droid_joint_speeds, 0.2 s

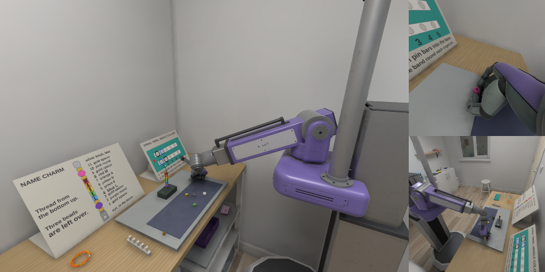R joints -19 67 43 -48 -66 137, 605 43 822, 43 0 -90, -1 -100 0, 10, tips 18 27 104, 18 68 105, 6 36 86, -8 31 78, -18 32 70. Torso joints 701. Camera 37 866 1398, 49 -82 -30, -86 -51 0

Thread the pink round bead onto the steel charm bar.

[0.01, -0.03, 0.012, -0.01, 0.03, 0.02, 0.90, 0.000, 0.000, 0.000, 0.000, 0.000, 0.000, 0.000, 0.000, 0.000, 0.000, 0.000, 0.000, 0.000, 0.000, 0.000, 0.000]
